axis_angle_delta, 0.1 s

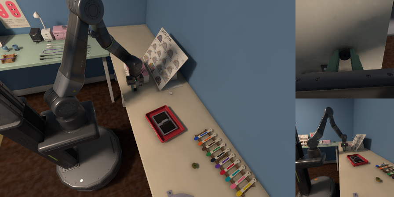R 473 118 15, 0 0 -100, -100 4 0, 24. Base. Camera 265 -517 749, 28 56 -78, 93 -37 7

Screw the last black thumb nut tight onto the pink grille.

position: 0.0 0.1 0.2; rotation: -0.03 0.03 1.00 1.5; gripper: 0.0
base: 0.0 0.0 0.0
